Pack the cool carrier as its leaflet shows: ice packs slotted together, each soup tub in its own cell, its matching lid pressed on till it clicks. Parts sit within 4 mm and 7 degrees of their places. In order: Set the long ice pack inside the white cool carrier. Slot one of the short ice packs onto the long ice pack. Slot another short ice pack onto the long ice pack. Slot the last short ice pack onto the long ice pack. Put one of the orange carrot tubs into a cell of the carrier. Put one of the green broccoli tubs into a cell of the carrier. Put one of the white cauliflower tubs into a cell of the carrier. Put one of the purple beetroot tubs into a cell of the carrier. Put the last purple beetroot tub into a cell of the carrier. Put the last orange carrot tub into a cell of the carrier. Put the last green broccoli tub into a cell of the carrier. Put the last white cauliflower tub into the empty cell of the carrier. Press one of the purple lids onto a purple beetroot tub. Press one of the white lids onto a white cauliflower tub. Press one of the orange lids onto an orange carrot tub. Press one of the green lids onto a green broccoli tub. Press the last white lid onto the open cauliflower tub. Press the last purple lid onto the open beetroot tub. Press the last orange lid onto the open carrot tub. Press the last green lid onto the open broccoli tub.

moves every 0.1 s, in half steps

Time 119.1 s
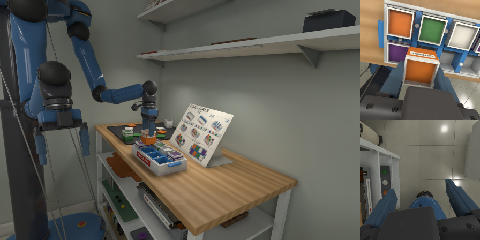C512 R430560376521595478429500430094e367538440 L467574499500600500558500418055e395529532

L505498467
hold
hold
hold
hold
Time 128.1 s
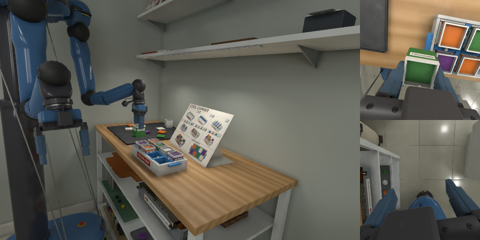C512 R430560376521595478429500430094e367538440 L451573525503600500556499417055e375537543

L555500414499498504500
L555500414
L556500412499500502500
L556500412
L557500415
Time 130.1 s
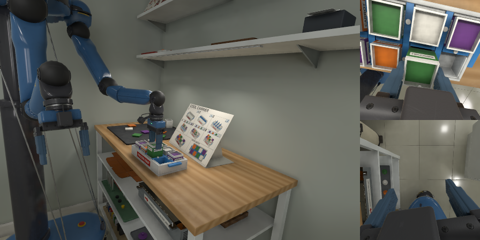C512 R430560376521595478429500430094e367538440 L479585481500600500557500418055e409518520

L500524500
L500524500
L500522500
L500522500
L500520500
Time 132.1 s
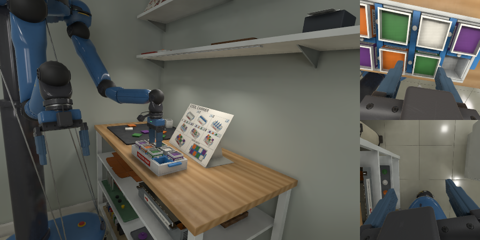C512 R430560376521595478429500430094e367538440 L478581487503600501556499417062e405522524

L484464595506504494500
L486472601504504493500
L484476603506504494500
L484476603506504494500
L484474603506504494500
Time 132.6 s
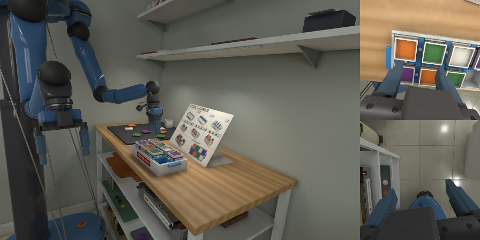C512 R430560376522595478429500430094e367538440 L474574512508600505553500415062e394530536

L484474603507506493500
L484474603506506492500
L484476603506504492500
L486476601506504492500
L486474601506506492500
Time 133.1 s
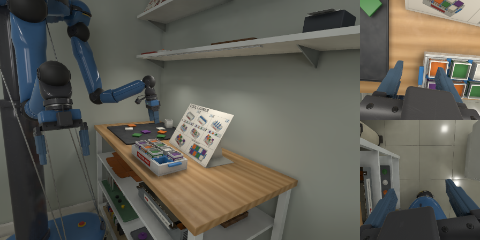C512 R430560376522595478429500430094e367538440 L470566542517598509549499413062e385535545

L486474601507506493500
L486474601507504493500
L486474601506504492500
L486474601506504492500
L486474601506504492500
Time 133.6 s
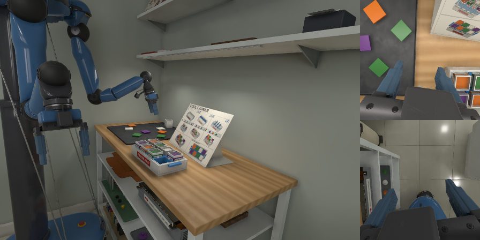C512 R430560376522595478429500430094e367538440 L466559570526596512544500410062e380536551

L484474600506506492500
L484474600506506492500
L487474599506504492500
L487474599504504491500
L484474600504504491500
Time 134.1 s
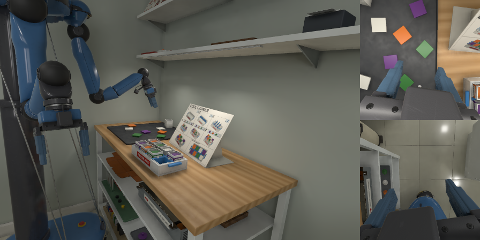C512 R430560376522595478429500430094e367538440 L462551598534593514539499408062e379535558

L484474600504504493500
L486474601504504493500
L486472601504504493500
L485472598504504493500
L484474593503502492500
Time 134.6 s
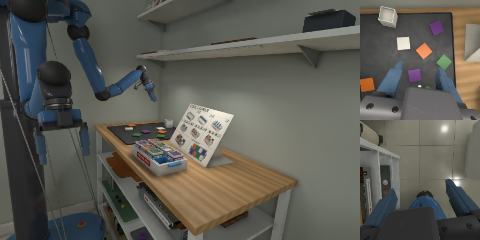C512 R430560376522595478429500430094e367538440 L458544626541590515535500406062e383532570

L486478582503502492500
L490482565503502495500
L493488546502502497500
L496492528
L498496511
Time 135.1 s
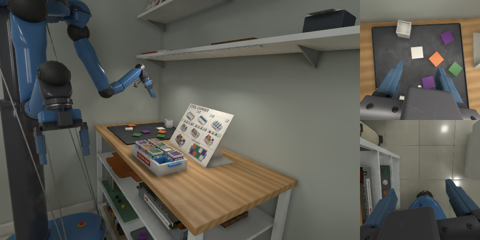C512 R430560376522595478429500430094e367538440 L456540642546588516533500406062e385529579

hold
hold
R500502500 L500502500
R500510500e500510500 L500510500e500512500
R500522500e500524500 L500522500e500524500
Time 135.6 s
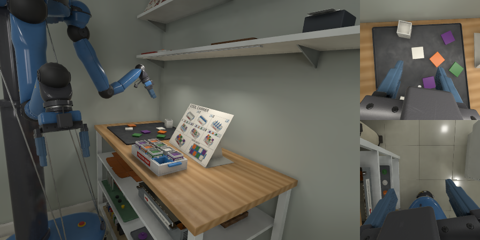C512 R430562376522595478429500430094e367539440 L456542642546588516533500406062e385529579

R500532500e501536498 L500532500e500536500
R500542500e500540500 L500542500e498542499
R500550500e498542503 L500550500e498544496
R500550500e498542503 L500550500e498544496
R500542500e499542502 L500542500e498542499
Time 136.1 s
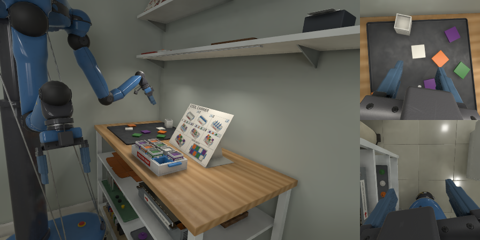C512 R430574376521595478429500430094e366550441 L456554642546587516533500406062e384540579

R500540500e500540500 L498538499e500540500
R500540500e500540500 L500538500e500540500
R500540500e500540500 L500540500e500540500
R500538500e500540500 L500538500e500540500
R498538499e500540500 L500538500e500540500
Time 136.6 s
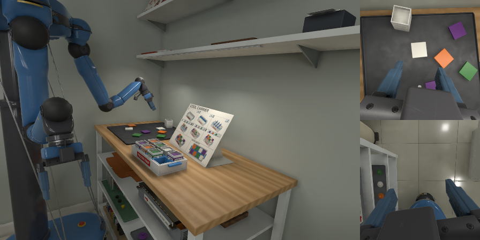C512 R430585376521595478429500430094e366561441 L456565642546587516533500406062e384552579

R498540499e500540500 L500540500e500540500
R500540500e500540500 L500540500e500540500
R500538500e501540498 L498538499e500540500
R500538500e501540498 L498538499e500540500
R500540500e500540500 L500540500e500540500
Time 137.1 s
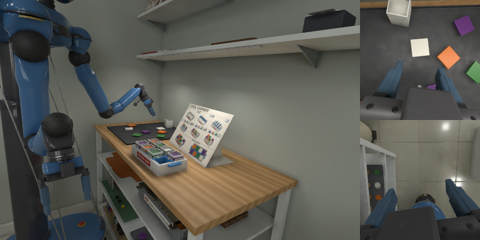C512 R430596376521595478429500430094e366572441 L456577642546587516533500406062e384563579

R500538500e500540500 L500540500e500540500
R500536500e501540498 L500536500e502540501
R500532500e502540497 L500530500e502538504
R500522500e505534496 L500522500e504532505
R500510500
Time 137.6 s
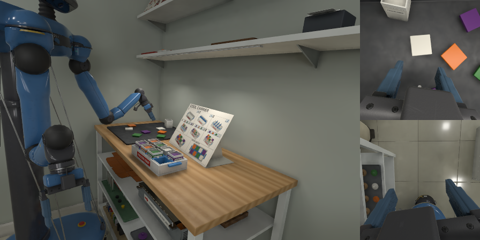C512 R430605376522595478429500430094e367583440 L456585642546588516533500406062e385573579

hold
hold
hold
hold
R500500500 L511502512500500500511
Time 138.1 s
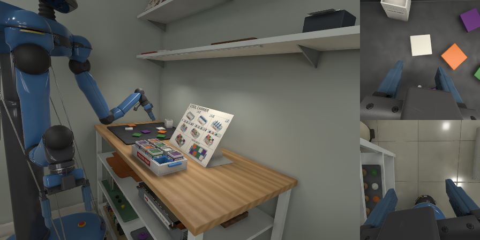C512 R430605376522595478429500430094e367583440 L456585643546588516533500406062e385573580

L526502527
L538500540
L549500549
L558500558
L563500564
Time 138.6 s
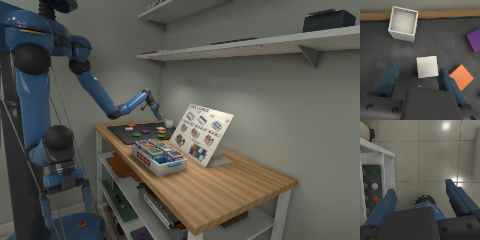C512 R430605376522595478429500430094e367583440 L469585656546588516533500406073e393566589

L565498568
L564498567
L558498560
L550498550
L537498539
